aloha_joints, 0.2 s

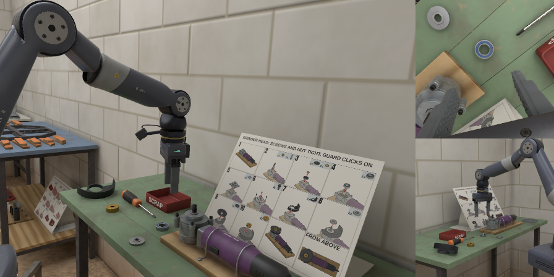R joints -23 38 71 0 71 22, 532 198 133, 0 1 -100, -1 100 1, 66. Torso joints 453. Camera 348 -617 411, 32 93 -17, 95 -32 6
[-0.394, 0.665, 1.235, 0.005, 1.234, 0.387, 0.60, 0.453]

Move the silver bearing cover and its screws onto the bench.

[-0.299, 0.668, 1.222, -0.007, 1.246, 0.094, 0.60, 0.453]
